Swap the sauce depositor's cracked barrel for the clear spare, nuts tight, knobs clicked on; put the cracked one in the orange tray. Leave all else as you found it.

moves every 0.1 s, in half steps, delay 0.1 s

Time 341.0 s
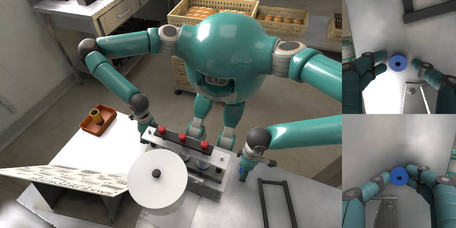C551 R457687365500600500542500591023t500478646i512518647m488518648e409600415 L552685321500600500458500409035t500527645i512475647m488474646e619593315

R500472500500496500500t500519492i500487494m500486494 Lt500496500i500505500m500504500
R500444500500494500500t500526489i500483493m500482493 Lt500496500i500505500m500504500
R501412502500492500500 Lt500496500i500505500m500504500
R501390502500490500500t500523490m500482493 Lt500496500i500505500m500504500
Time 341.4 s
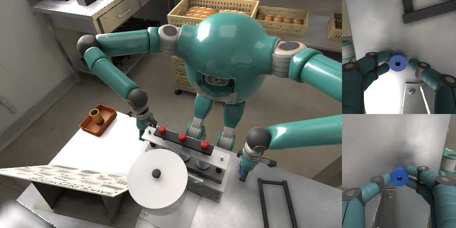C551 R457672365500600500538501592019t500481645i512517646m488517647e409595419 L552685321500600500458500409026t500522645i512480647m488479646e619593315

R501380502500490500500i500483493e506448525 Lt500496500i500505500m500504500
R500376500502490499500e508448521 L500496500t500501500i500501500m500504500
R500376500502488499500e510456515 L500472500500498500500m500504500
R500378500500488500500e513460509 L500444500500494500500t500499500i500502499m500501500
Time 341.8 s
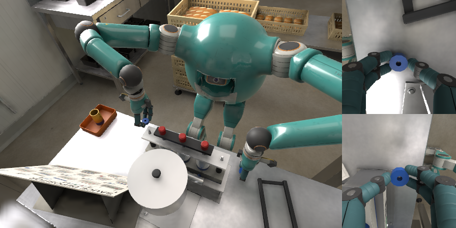C551 R457645365500600499530500595019t500481645i512517646m488517647e410585424 L552681321500600500459500409024t500523645i512481647m488482647e620592316

R502378496501488502500e513462501 L500412500500492500500t500488496i500508497m500505498e522456519
R505382485501488502500e517464482 L500388500500490500500t500481493i500513495m500510496e523448526
R516402454500482500500e525468449 L500378500500490500500t500481493i500514495m500512496e524452527
R528428421502476499500e536472418 L500378500500490500500t500481492i500516494m500514495e520458525
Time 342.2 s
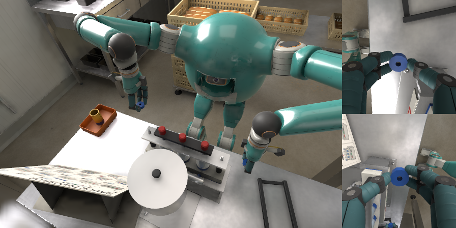C551 R460621358500600499519501598019t500481645i512517646m488517647e414577420 L552657321500600500466499406020t500519645i512482646m488482646e625582321

R535462398502474499500e545482399 L499378498502488499500t500480491i500518493m500516494e515460524
R536490392500476500500e549494401 L499378498502488499500t500479491i500519493e507462522
R531512414498482501500 L493378497500488500500e497462518
R520522442498488501500 L484382493499488498500e480462510
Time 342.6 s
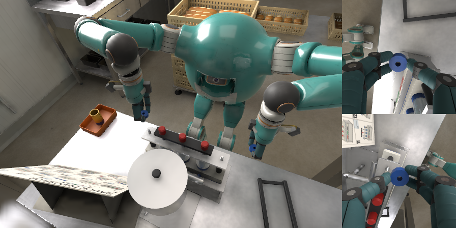C551 R467619338500600501503499600019t500481645i512517646m488517647e424575400 L551630320499600500474499403019t500519645i512483646m488482646e627574326

R508516471 L453402482501482497500e447460495
L419430468502476499500e415462485
L396462459500476500500
L393488458497476499500
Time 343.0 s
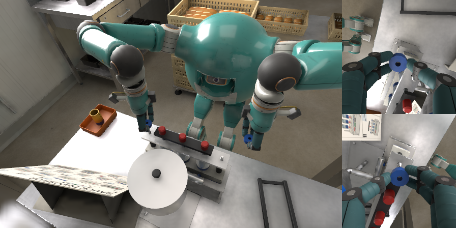C551 R467621336500600500502500600019t500481645i512517646m488517647e425576397 L533617314500600501490501400019t500519645i512483646m488482646e611566323

R500500500 L415512466498482501500
L445522476498488501500
L475518487
L492508495
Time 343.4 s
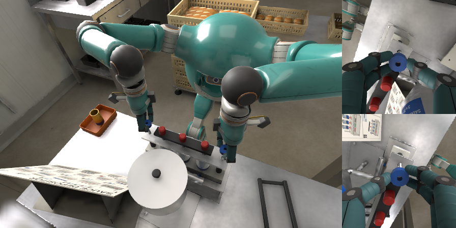C551 R467621336500600500502500600019t500481645i512517646m488517647e425576397 L523620310501600500498500400019t500519645i512483646m488482646e597566321

hold
L500500500
R500504500 L500502500
R500516500 L500514500
R499528503 L503526501m500517493
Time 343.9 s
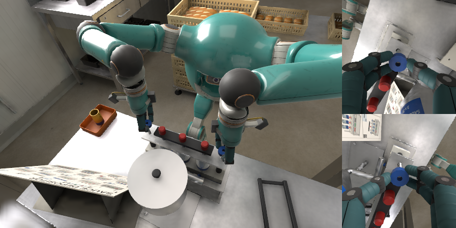C551 R467622336500600500502500600019t500481645i512517646m488517647e425576397 L523621310500600500498500400019t500519645i512483646m488482646e597567320

R499528503 L503526501
R500520500 L502518499
R500516500 L500514500
R500514500 L500514500
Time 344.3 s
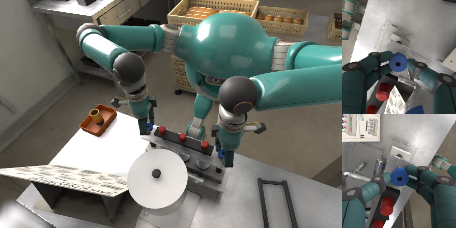C551 R467627336500600500502500600019t500481645i512517646m488517647e424579397 L523626310500600500498500400019t500519645i512483646m488483646e598568320

R500510500 L500510500
hold
hold
hold
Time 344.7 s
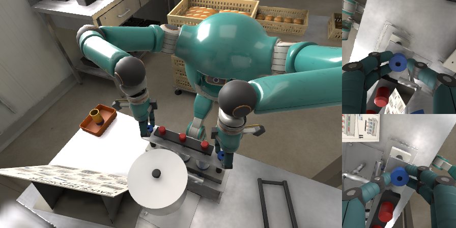C551 R467629336500600500502500600019t500481645i512517646m488517647e424579397 L523627310500600500498500400019t500519645i512483646m488483646e598569319

R500504500 L500506500
R500510500 L500510500
R500512500 L500512500
R500510500500506500500 L500510500500504500500
R500506500500530500500 L500506500500530500500e499502498
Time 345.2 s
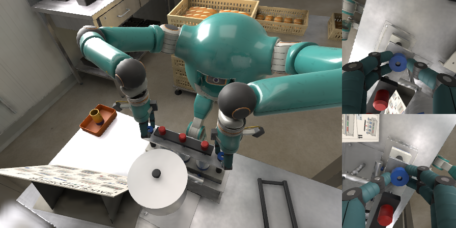C551 R467631336500600500502500600019t500480645i512517646m488517647e423580397 L523629310500600500498500400019t500519645i512483646m488482646e598570319

R501504502500558500500 L500502500500560500500
R501504502500572500500e501488506 L499504498500572500500
R501504502502574499500 L499504498500574500500
R501504502502576499500 L500502500500574500500
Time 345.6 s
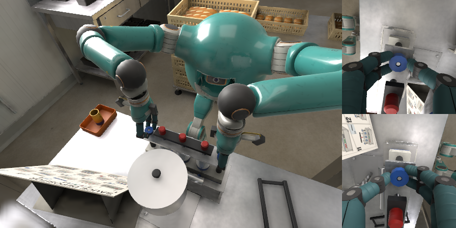C551 R467631336500600499543501590019t500480645i512517646m488517646e424578397 L523629310500600500457500410019t500519645i512483646m488483646e598572318

R501502502502570499500 L497502499500570500500e498506497
R501498502500544500500 L497498499500544500500
R501494502 L500492500500516500500
R501494502
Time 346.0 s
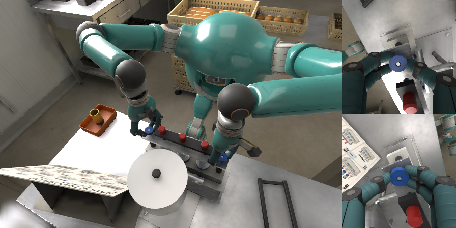C551 R467631336500600500575500566019t500480645i512517646m488517647e424577398 L523629310500600500425500434019t500519645i512483646m488483646e598573317

hold
hold
R500498500t500512496i500492497m500491497 L498500501t500489496i500510496m500508497
R500500500t500501500i500499500m500499500 L497504499t500499500i500501500m500501500
Rt500498500i500501500m500501500 L497504499t500502500i500499500m500499500
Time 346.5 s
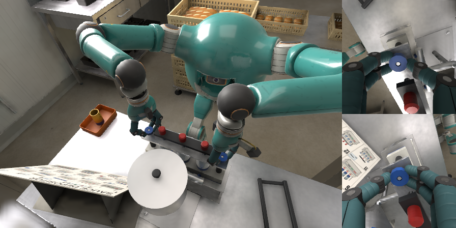C551 R467631336500600500575500566022t500479646i512518646m488518647e424577398 L523629310500600500425500434021t500520645i512481647m488481646e598573317

R499500498500498500500t500497500i500503500m500503500 L500504500500496500500t500503500i500498500m500498500
R499500498500478500500t500497500i500504500m500504500 L500504500500478500500t500504500i500497500m500497500
R499500498500456500500t500496500i500506500m500507500e501502497 L500502500500456500500t500504500i500496500m500496500
R502500499500446500500t500497500i500505500 L500500500500446500500t500502500
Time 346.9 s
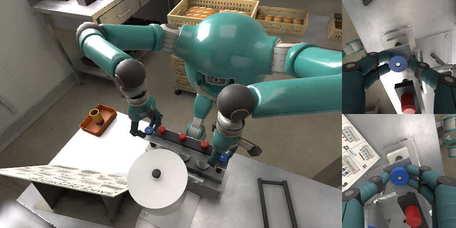C551 R467630336500600500559500581030t500475646i512522647m488523647e424578398 L523629310500600500441500419029t500524645i512478647m488478646e598572318

R500498504500448500500m500504500 L502500503500448500500
R490500530500468500500 L505500523500468500500i500498500
R478500552 L503498538t500501500m500499500
R463500531500498500500 L482498521m500499500
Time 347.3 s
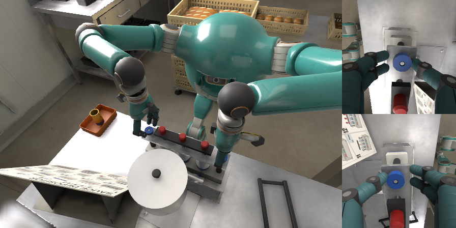C551 R464630342500600500542500591036t500472646i512525647m488525647e420579402 L523629314500600500458499409039t500532646i512476647m488476646e599571318

R457500492t500503499e494498513 L465500493t500493499
R476500458e512498481 L477502463t500493499
R504498446 L501502445500500500500t500498500m500499500
R531500452 L533500451
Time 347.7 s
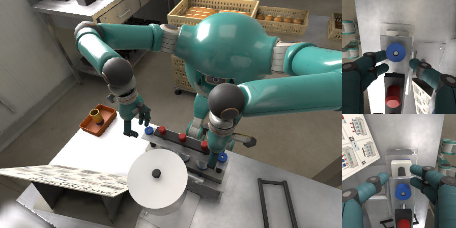C551 R460630335500600501542499591037t500474645i512525647m488532648e422579400 L520629307500600501458501409038t500525645i512464648m488475646e594572317

R554500466m500497499 L554502462t500501500i500510498e549502502
R563502487m500488498 L563504484i500513497
R556502510m500486497 L556504507m500512498
R531502535i500493499m500494499 L528502537i500501500m500509499
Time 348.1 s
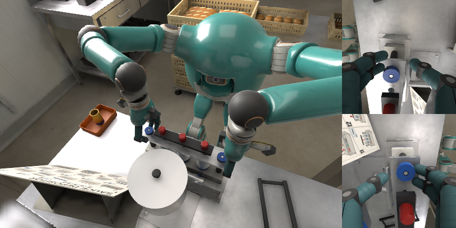C551 R472631334500600500541500591034t500474645i512527647m488524646e426578394 L531630306500600500458500409033t500526645i512477646m488474646e605572318

R498498553m500499500 L499498555i500499501m500503500
R465498550i500499500m500502501e471494549 L468498551m500500501
R443502538 L446500531
R440504517503502501500t500513498 L435500510m500499500
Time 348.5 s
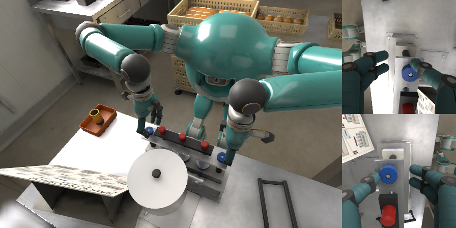C551 R465630342500600500542500591040t500468646i512525647m488524647e421578402 L525630313500600499459499409042t500535647i512475647m488475647e601571319

R446502489t500514498 L437500497t500492499
R471500461t500505499 L470500464t500491499
R504500446t500500501 L503502444t500497500e496504498
R535500450t500498501 L535502450t500499500
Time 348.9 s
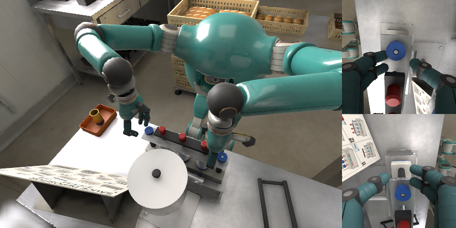C551 R460631335500600501542499591036t500476645i512525647m488532648e421580400 L520629307500600501458501409038t500525646i512464648m488475647e593572318

R554498466 L554502462t500501500
R561500485t500499500m500488498e525488472 L562504482i500513498
R556502510m500487498 L558506506i500506499m500511498
R530502536i500493499m500494499 L531502537i500501500m500509499
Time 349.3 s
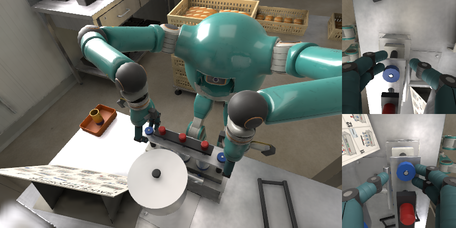C551 R471631333499600500542500591035t500474646i512528647m488525647e426578394 L530630305500600500458500409034t500526646i512476647m488473647e604572318

R499500555m500499500 L499498555i500499500m500502500
R467498549i500499500m500501500 L465498550
R443502538m500502500 L446500531
R435504517t500513498 L435500510
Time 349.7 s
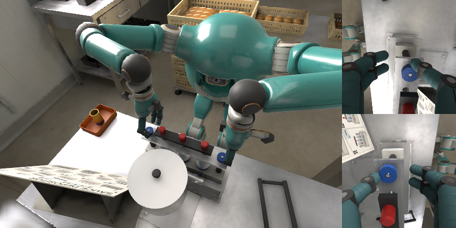C551 R467630341500600499542501591043t500464647i512525647m488524647e421579402 L527630312500600499459499409041t500533647i512475647m488476647e601571319

R444502490t500514497e491504513 L439500496t500492499e441498497
R473500460t500505499e510500482 L472500466t500491498
R505498445t500501500e524498459 L504500446t500497499
R535500450t500498501e530498453 L534502448t500499500
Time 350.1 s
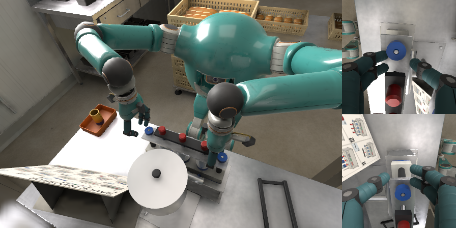C551 R460631335500600501542499591036t500476645i512525647m488532648e422579400 L520629307500600501458501409038t500525645i512465648m488475647e593571318

R554500466e530496458 L554502462t500501501i500508499
R561502488m500488498e522494472 L563504484i500513498
R556502510t500499500m500487498e511492491 L558506506t500501500i500506499m500511498
R530502536i500493499m500494499e492494514 L530502536i500502500m500508499
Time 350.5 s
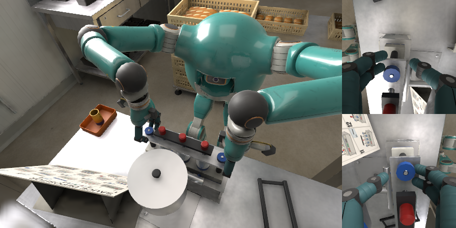C551 R472631334499600500542500591034t500474646i512527647m488524646e426578394 L531630306500600500458500409033t500526646i512476646m488474647e605572319

R498500553m500499500e477496535 L498498553i500499500m500502499
R465500550i500499500e469500548 L465498550
R443502538m500502501 L447502533m500499500
R437504516t500513498 L435498510
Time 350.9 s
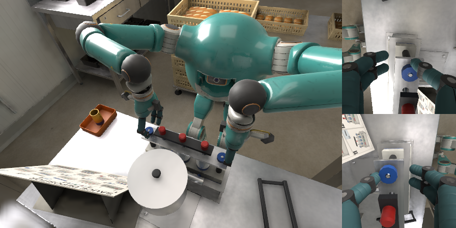C551 R466631341499600499542501591043t500464647i512525647m488524646e421578402 L527630312500600499459499409041t500534646i512475646m488476646e601570319

R446500489t500513498 L439500496t500492499
R471500461t500505499 L470500464t500491498
R505500445t500501500 L503502444t500497499
R535500450t500498501 L535502450
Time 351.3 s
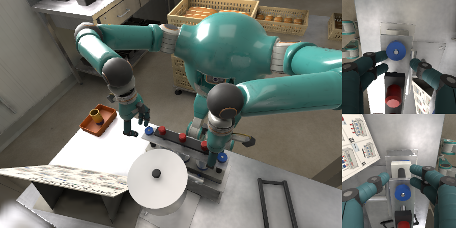C551 R459631336500600500542500591033t500476645i512525647m488527647e421580400 L519630308500600501458501409037t500525645i512467648m488475646e593572318

R554500466t500498500e533490458 L554502462t500501501i500509499
R561502488m500488498 L562504482i500513498
R556502510t500499500m500486497 L557506509i500506499m500512498
R530502536i500493498m500494498 L531502537i500501500m500509499
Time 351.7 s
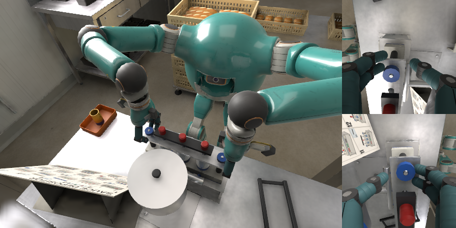C551 R471631333499600500542500591035t500474645i512528647m488525647e426578394 L530630305500600500458500409034t500526646i512476646m488473647e605573318

R498500553i500496499m500499500 L498498553m500503500e505484508
R467498549i500499500m500502501 L467498549m500500501
R443502538t500505499 L447500533m500499500
R437504516t500514498 L435500510m500499500
